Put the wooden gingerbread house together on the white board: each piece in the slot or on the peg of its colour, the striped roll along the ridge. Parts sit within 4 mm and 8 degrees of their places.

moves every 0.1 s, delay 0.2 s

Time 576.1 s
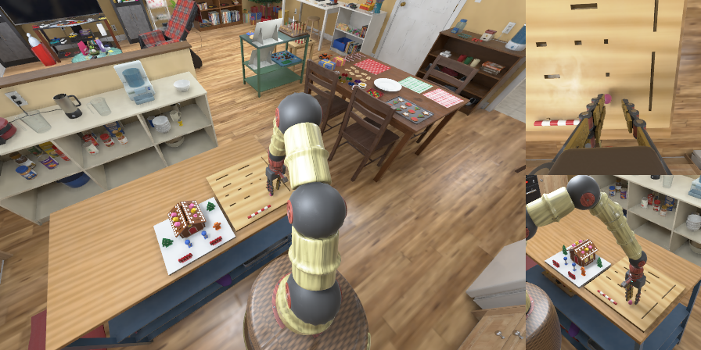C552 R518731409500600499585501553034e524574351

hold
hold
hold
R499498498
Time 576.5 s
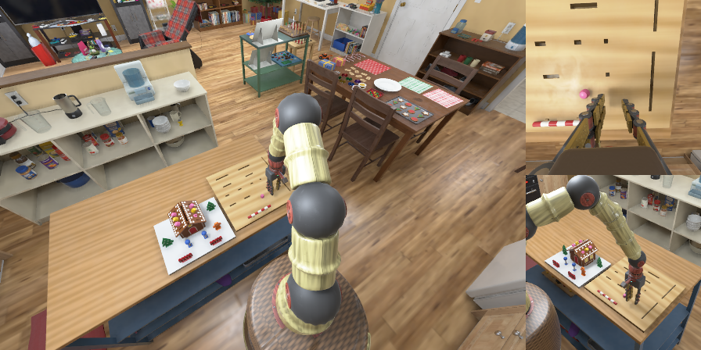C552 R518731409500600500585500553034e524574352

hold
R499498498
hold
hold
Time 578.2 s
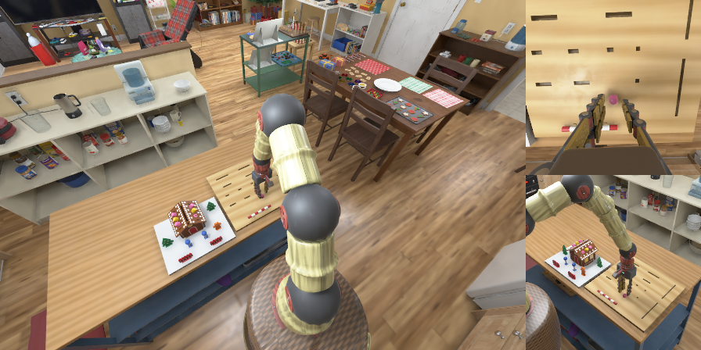C552 R501731403500600500585500553034e514573349

R500505499
R500512500500500500490
R501515499
R500511499
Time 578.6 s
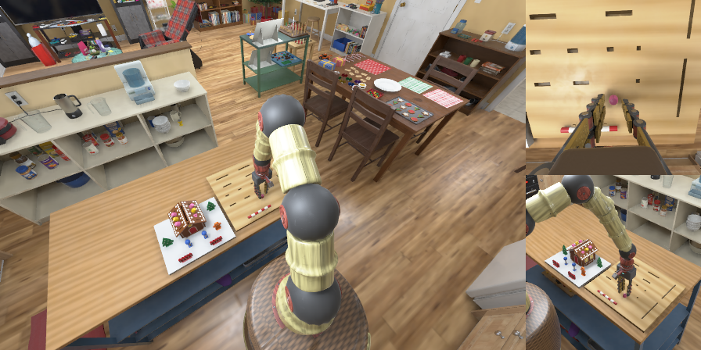C552 R501733404500600500585500553034e514573350

R500505498
hold
hold
R500498499500500500476
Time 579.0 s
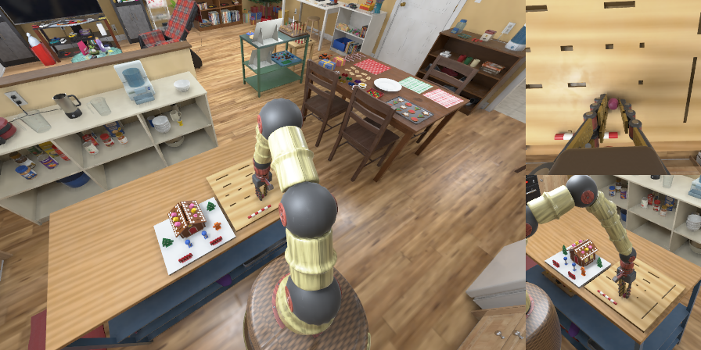C552 R502737403500600499585500553024e514577352

hold
hold
hold
hold
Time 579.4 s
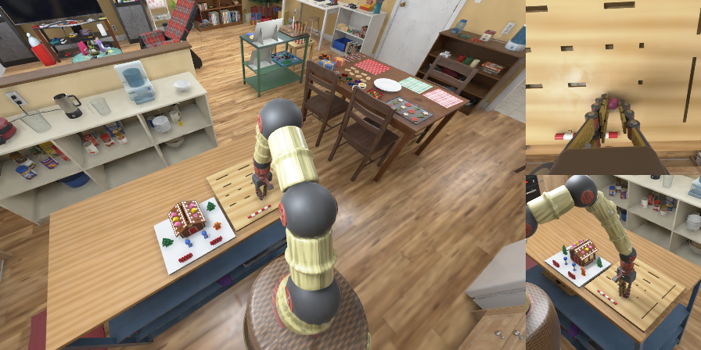C552 R502737404500600499585500553020e514577352

hold
hold
hold
R499491498
R495482496500500501500
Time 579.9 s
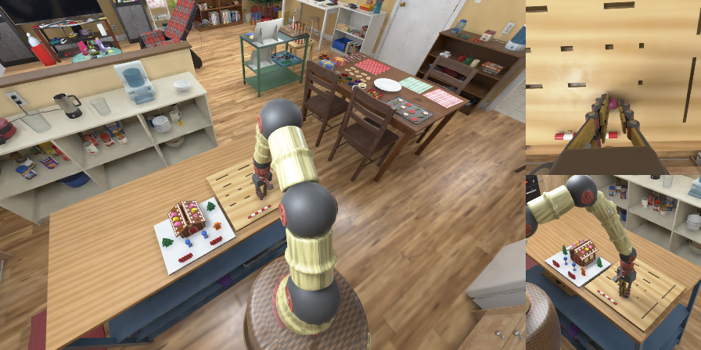C552 R502737404500600499585500553019e514577352

R484473490498500503500
R473469483496500506500
R463469480495500508500
R457472477493500510500
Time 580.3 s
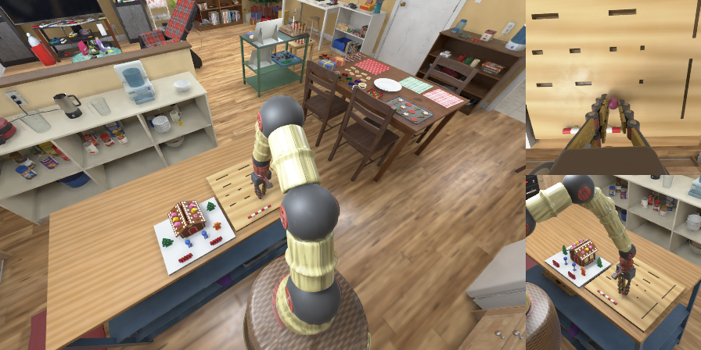C552 R497730401497600498585504553019e513570347

R454476475493500511500
R453478474493500511500
R452479474493500511500
R452480473493500511500
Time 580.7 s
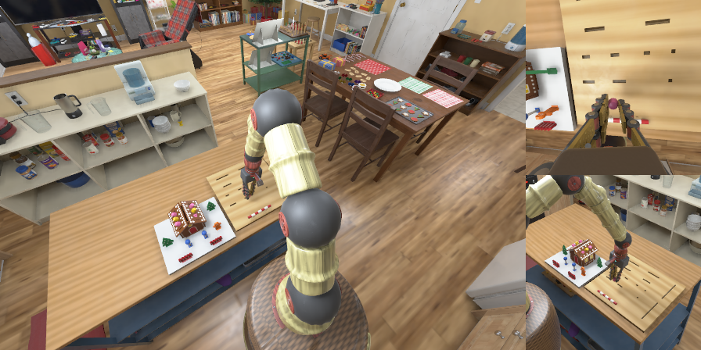C552 R482720394486599491584517552019e510566342

R452481473493500512500
R452482473493500512500
R452484474493500511500
R452486474493500511500
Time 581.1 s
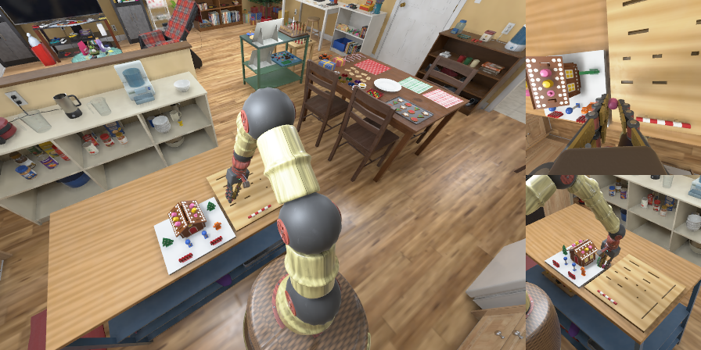C552 R462712383471594482580534549019e506563337

R453490474493500511500
R456494475494500510500
R463500479495500508500
R472505483497500505500
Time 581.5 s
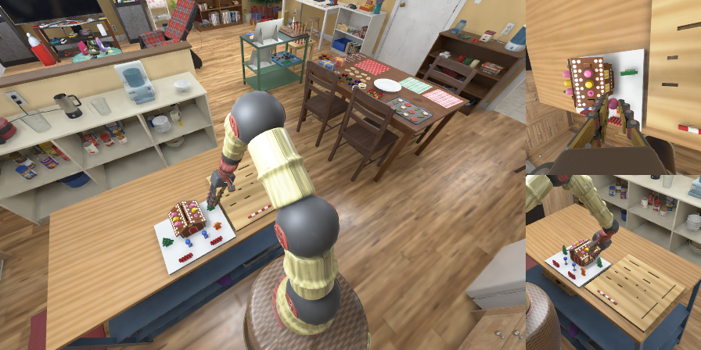C552 R441706373458587474574550546019e500563334

R483508488498500503500
R491508493
R497504497
hold
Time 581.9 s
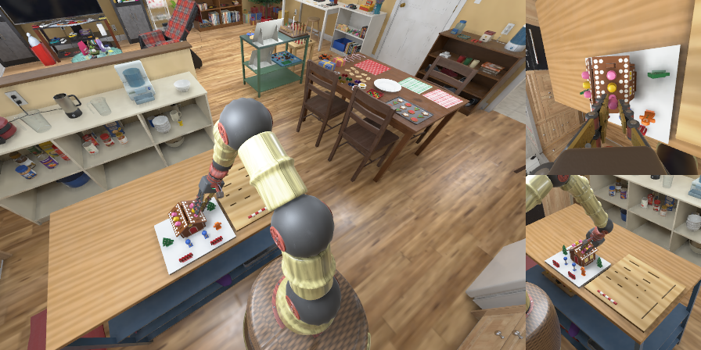C552 R428709366452582469570557543019e494567334

hold
hold
hold
hold
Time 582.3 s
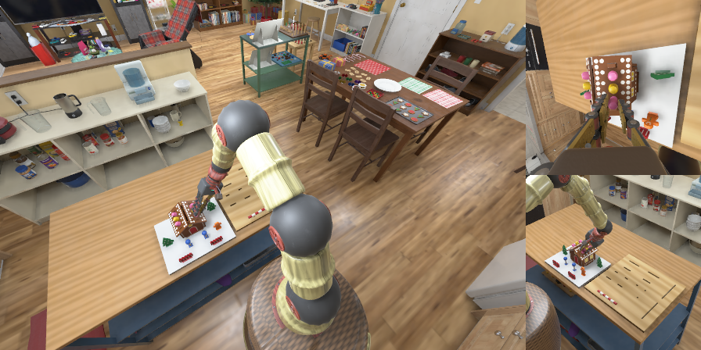C552 R428710365451582469570558543019e493567334

R502499500
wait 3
R501499500
R500500499
R500501499
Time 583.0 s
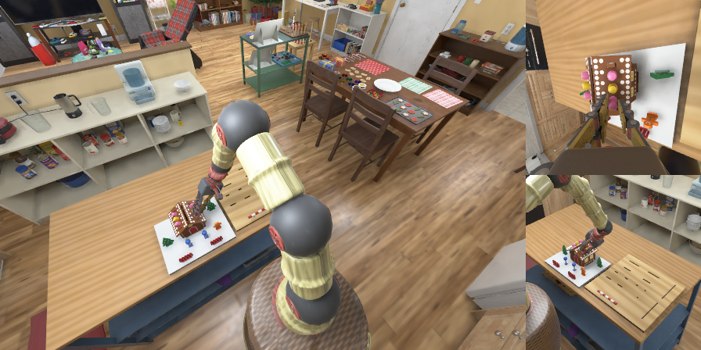C552 R428710365452582469570557543019e493568334

R500501499
R500501498
R499501498
R499502498
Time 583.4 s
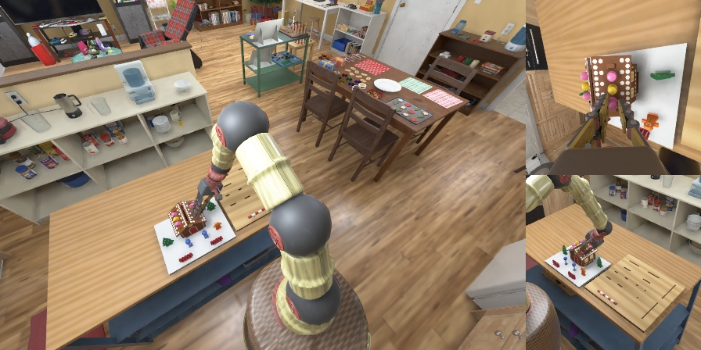C552 R427711365452582469570557543019e493568335

R499502498
R499503498
R498503498
R499502498
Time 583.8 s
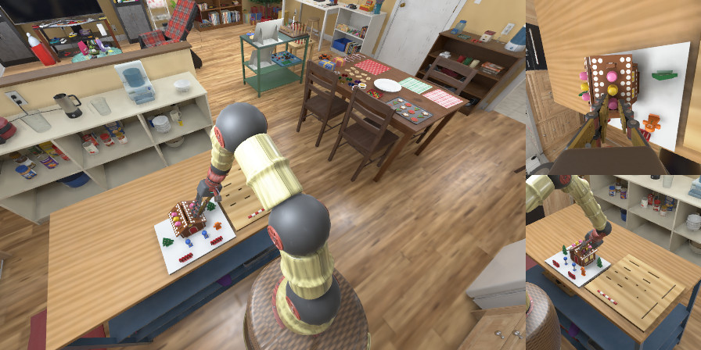C552 R426712365452582469570557543019e492569335

hold
hold
R501499500500501500512
hold
hold
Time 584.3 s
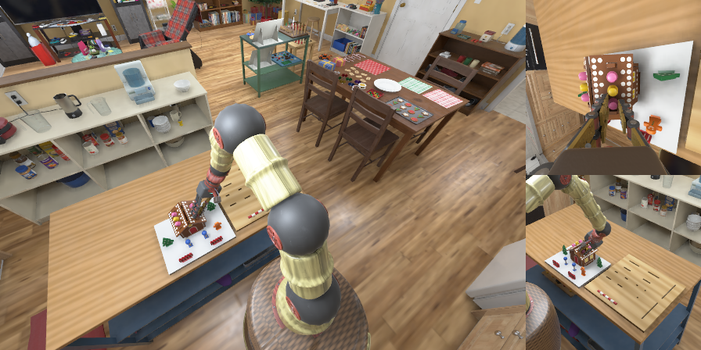C552 R426713364452582469570558543019e491570335

hold
hold
hold
hold
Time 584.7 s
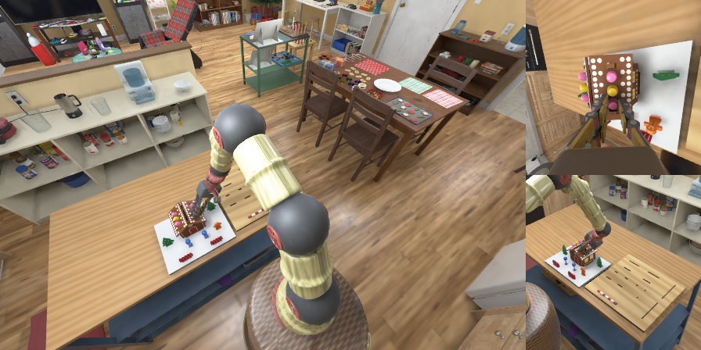C552 R426714364451582469570557542024e491570335

hold
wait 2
R505492502
R510486504
R517482507500503499500
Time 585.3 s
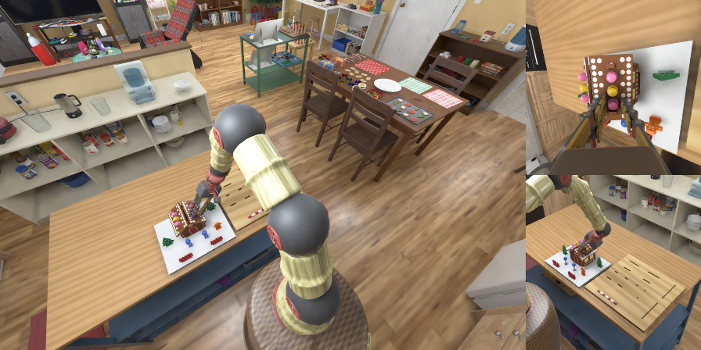C552 R426714364451582469570557542031e491570335

R523484508499506497500
R526489508499510495500
R527496507499514494500
R527500507498517493500
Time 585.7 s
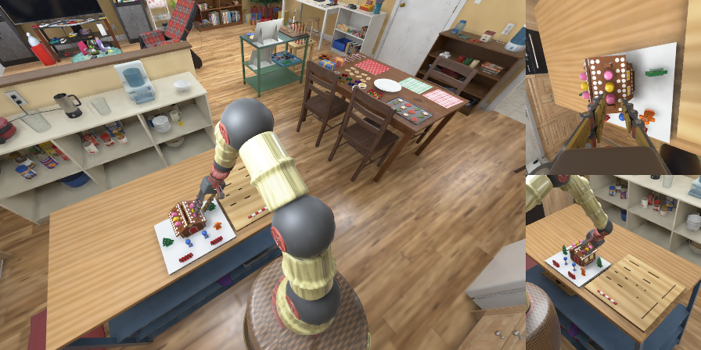C552 R432708367452583471573556539031e496565334

R527501506498517492500
R528503505498517492500
R528504505499517492500
R528505505499517492500
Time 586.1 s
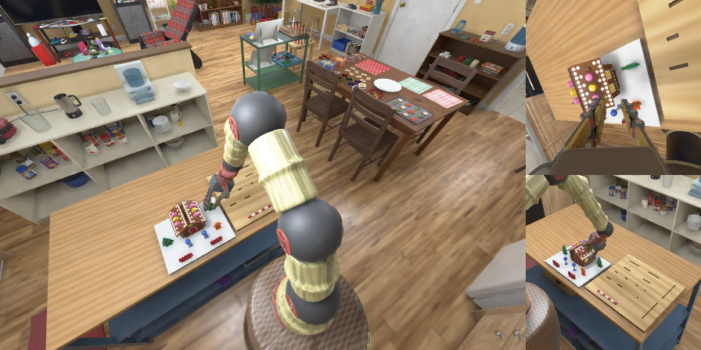C552 R442707370454587480585549520031e501561331

R528506505498517492500
R527507504498518492500
R527507504499518492500
R527507504499517491500
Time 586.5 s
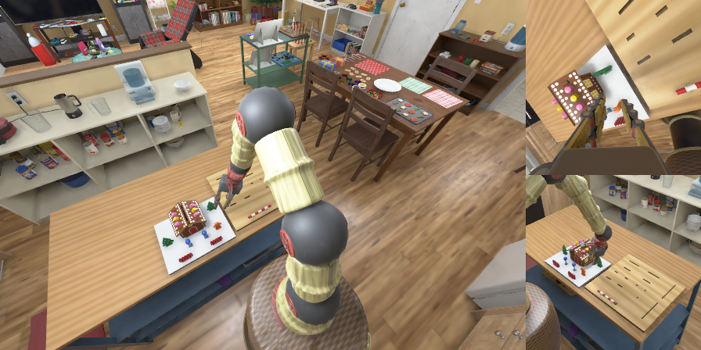C552 R454710373460591489592540496031e505558330

R527507504498517491500
R527508504498517492500
R527508504499517492500
R527509504499517492500
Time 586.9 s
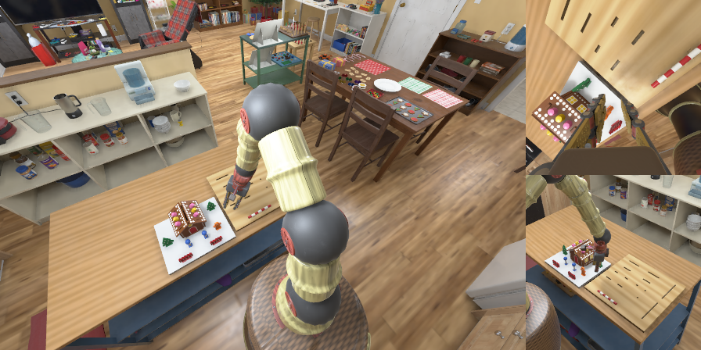C552 R467714375470595496591527467031e507557331

R527508504499517492500
R527509503498517492500
R526510503498518492500
R526511504499518492500
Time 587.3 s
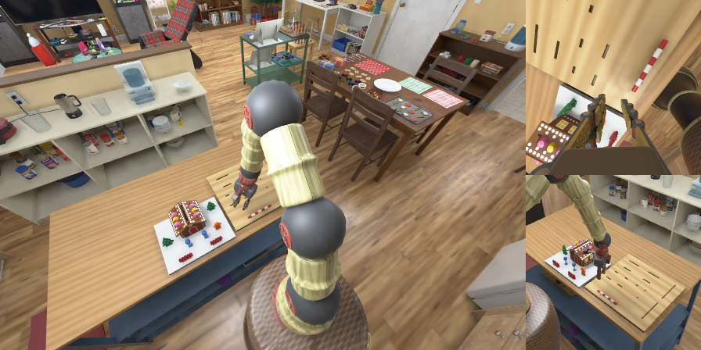C552 R478718377480598500582516445031e508557334

R526511503499517492500
R524510503499516492500
R522511502498515492500
R521513502499512494500
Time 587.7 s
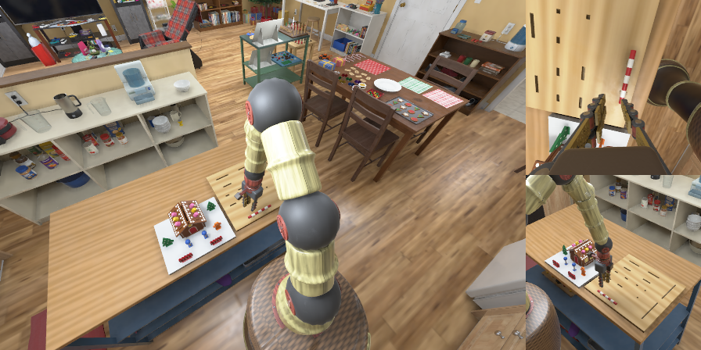C552 R489724379491600501566506425031e509559339

R519514502499509495500
R513513501500505497500
R506510500
R502505499
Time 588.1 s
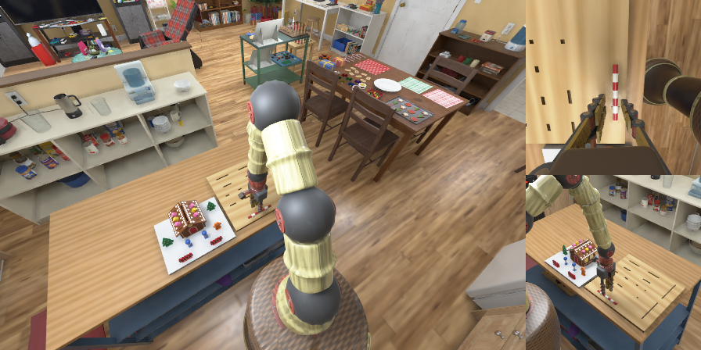C552 R496729380499600499554500416031e509562343

R501500499
R500498498500500500500
hold
R500499499
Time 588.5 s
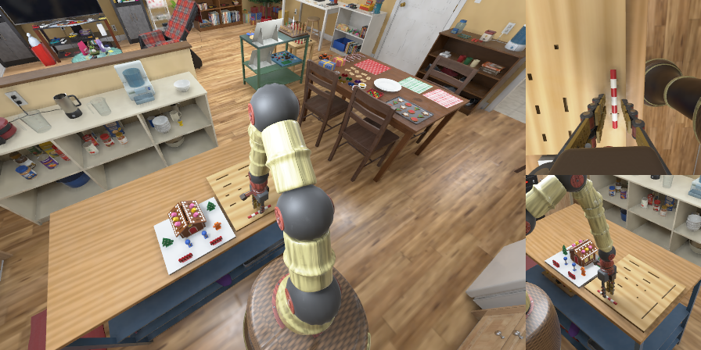C552 R498732380500600500553500415031e509565345

hold
hold
hold
hold
hold
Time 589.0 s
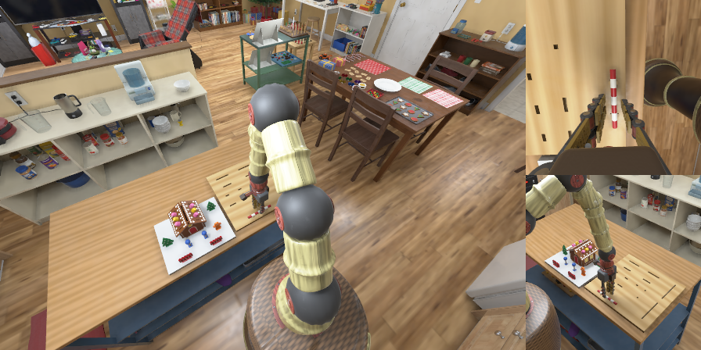C552 R498732380500600500553500415031e509565345

R500505498
R501510498500501500486
R501512498
R500509500
R500505499
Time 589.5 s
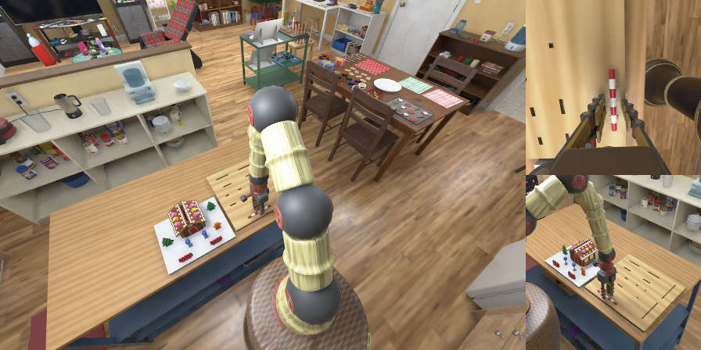C552 R498735380500600499552499415031e509567347

hold
hold
R500498499501500500483
Re498501507
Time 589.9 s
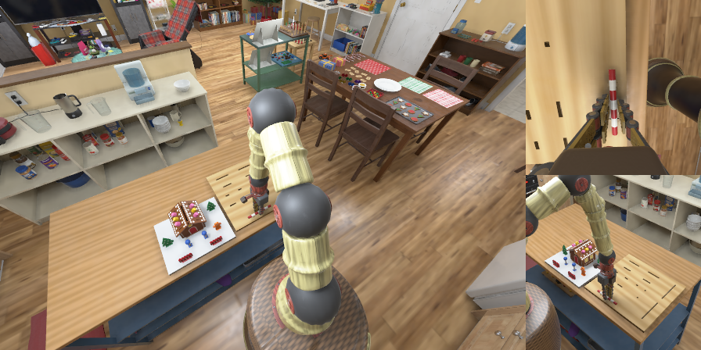C552 R498738379500600500552500415017e508569348

hold
R500499499
hold
hold
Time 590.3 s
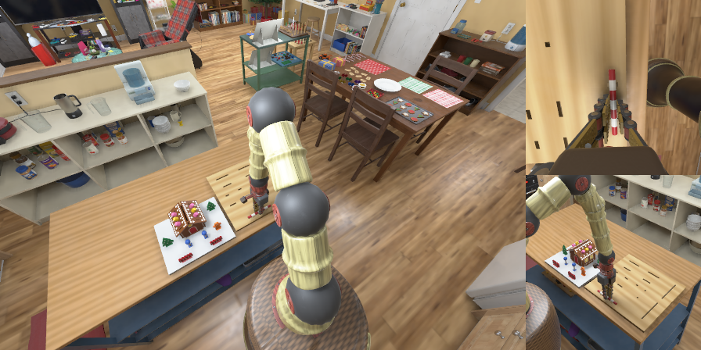C552 R498738380500600500552500415012e508569349

hold
hold
R499491499
R497483498500498501500
R489476496500494501500
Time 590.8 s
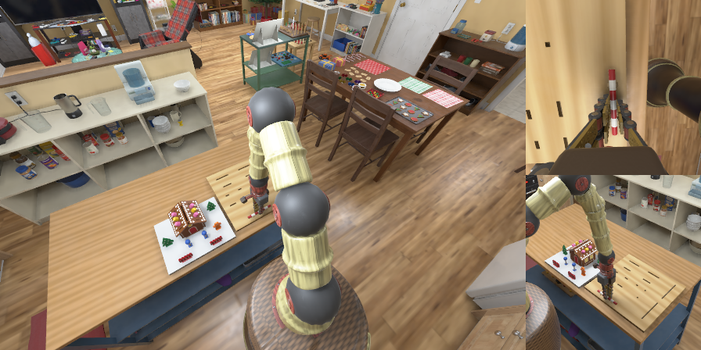C552 R498738380500600500552500415012e508569349

R481475494500489500500
R473476494500485499500
R469478493499482500500
R466480493499481500500
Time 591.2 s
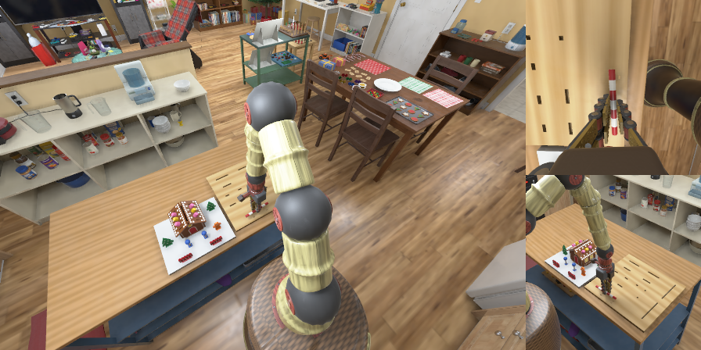C552 R493729379499600501559501419012e506562343

R466482492499481501500
R466483493500480501500
R466483493500480501500
R466484493500481500500
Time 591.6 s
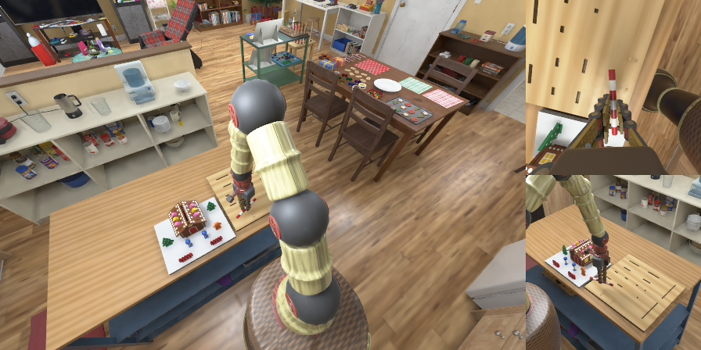C552 R480721376500600500579500438012e500557336

R465485492500481500500
R465486492499481501500
R465486493499481501500
R465487494500481501500
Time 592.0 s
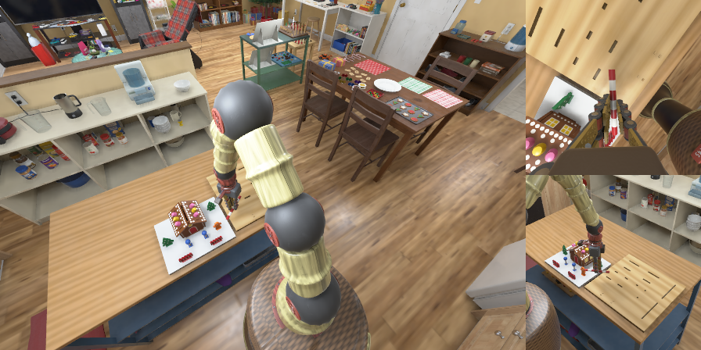C552 R465715373501600500593500463012e493555329

R465487493500481501500
R466487492500481501500
R465487493500481501500
R465488493499480500500
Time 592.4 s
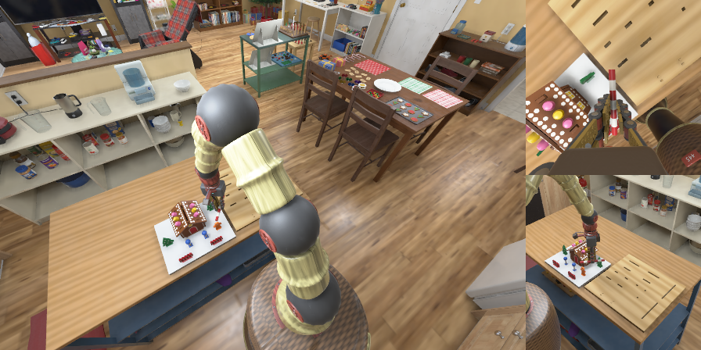C552 R449710370500600500600500491012e488554324

R465488493499480500500
R465489493500481501500
R465489492500481501500
R466490492500482501500
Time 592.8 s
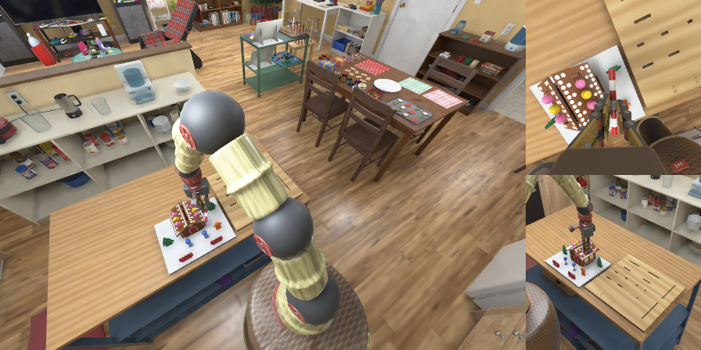C552 R434705368501600499598499520012e481555321

R468492493500484501500
R472496494500487501500
R475500494500491500500
R484504497500495500500
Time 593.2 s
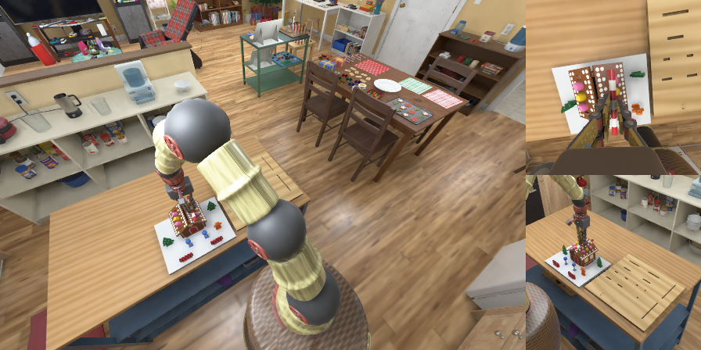C552 R419702365500600500589500545012e476557318

R493507498
hold
hold
R502498500
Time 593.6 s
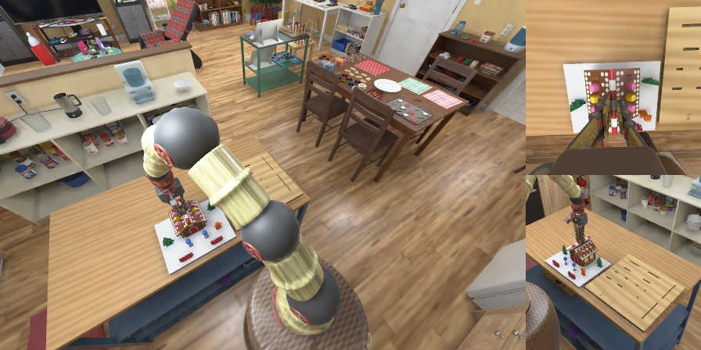C552 R411704363501600500585499553012e471560318

hold
hold
hold
R502498500
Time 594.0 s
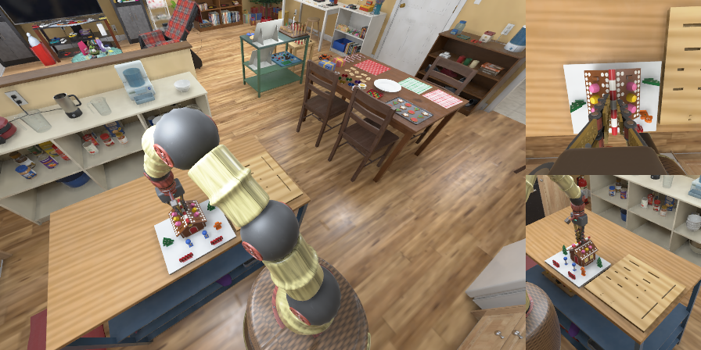C552 R411704363500600500585500553012e470561318

hold
hold
hold
R502501499500501501500
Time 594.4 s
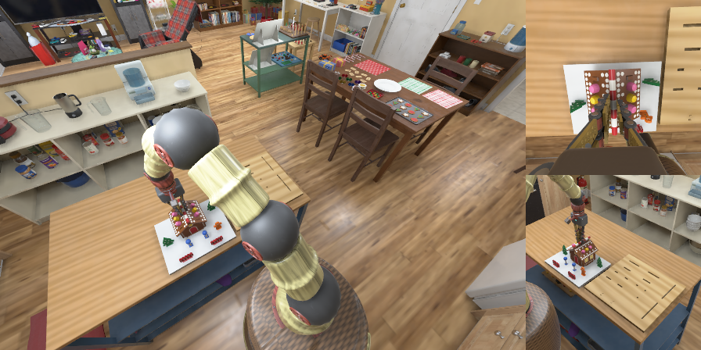C552 R411704363501600500585500553012e471561318

R503504498
R503505498
R502505499501500500519
hold
hold
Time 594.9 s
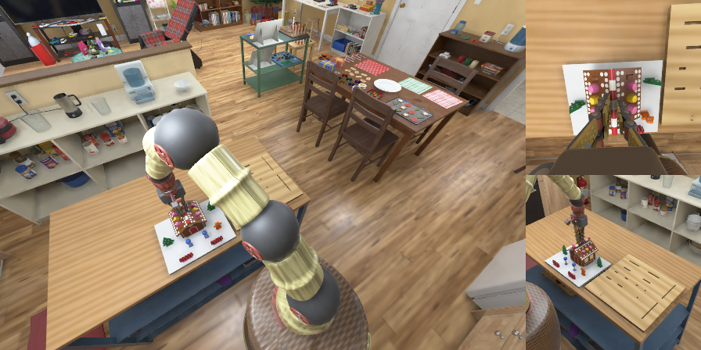C552 R411706363500600500585500552012e470562318

hold
hold
hold
hold
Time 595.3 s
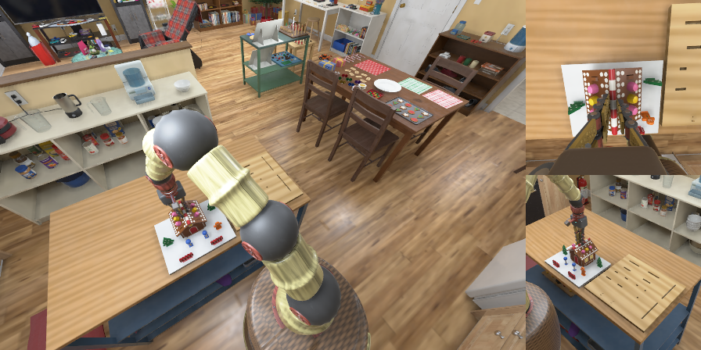C552 R411707363500600501585500552018e470562318

hold
R501497500
R501490500
R502481499
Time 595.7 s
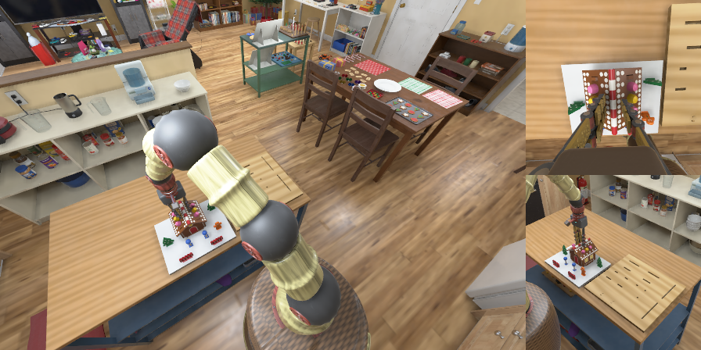C552 R411707363500600501585500552031e470562318

R504469495
R507460492500500500529
R509460488
R509468487
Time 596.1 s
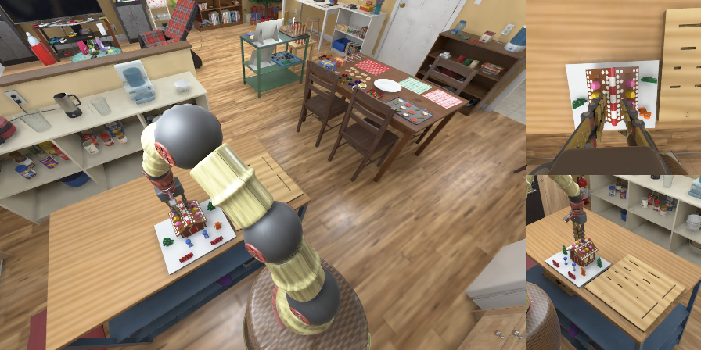C552 R412698361500600501585500552031e473558315

R507478489
R505485493
R503492496
hold
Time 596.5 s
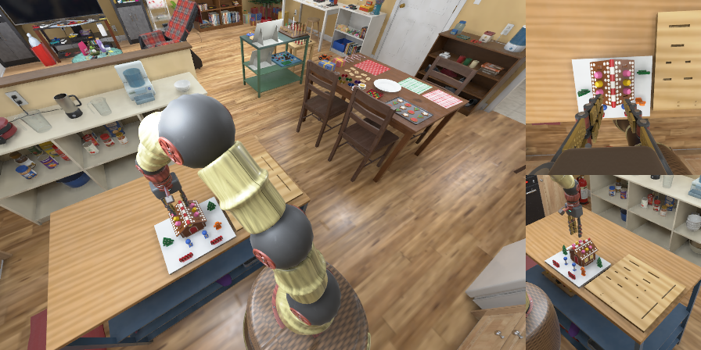C552 R414686357500600501585500552047e479549309

hold
hold
hold
hold
R503498500
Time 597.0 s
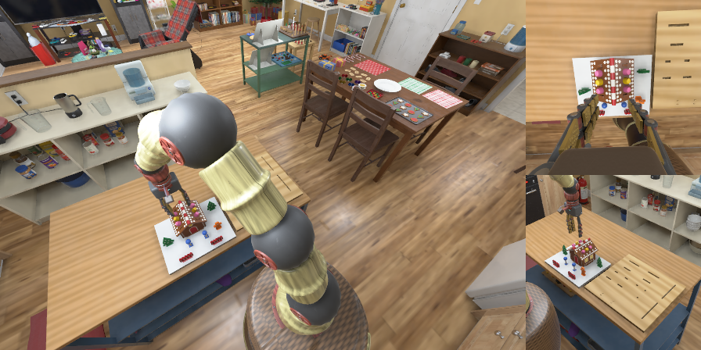C552 R415685356500600501585500552060e481548308

hold
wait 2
R501498499
hold
hold
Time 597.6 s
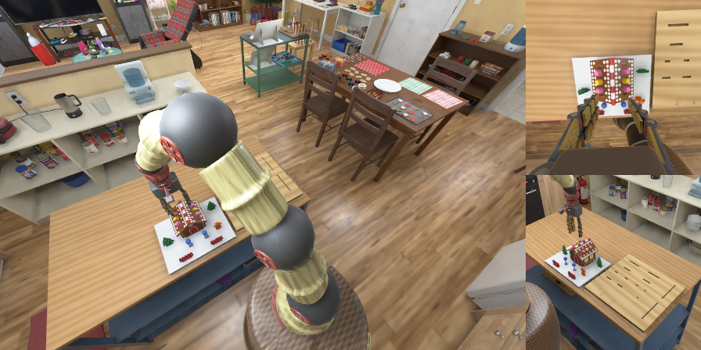C552 R415685356500600501585500552060e481548308

hold
hold
hold
hold
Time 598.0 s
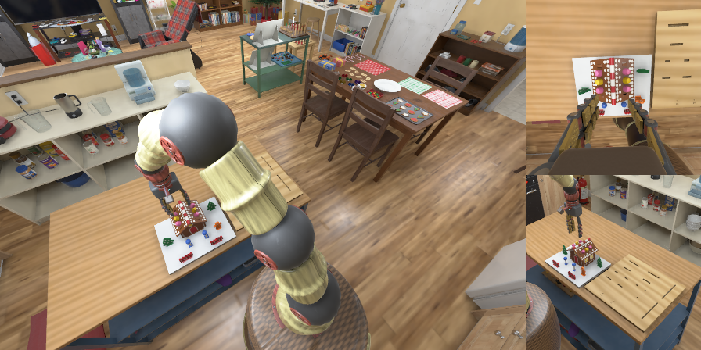C552 R415685356500600501585500552060e481548308

hold
hold
hold
hold
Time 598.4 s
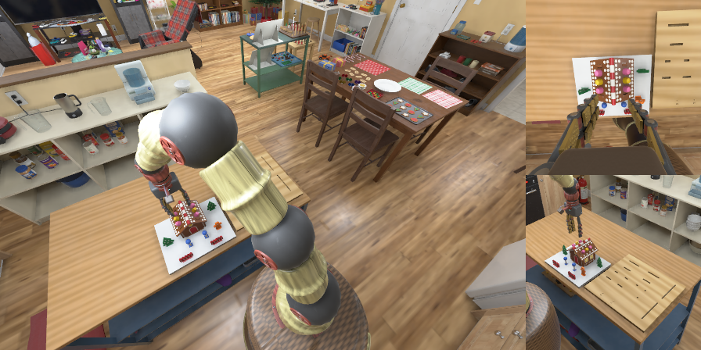C552 R415685356500600501585500552060e481548308

done
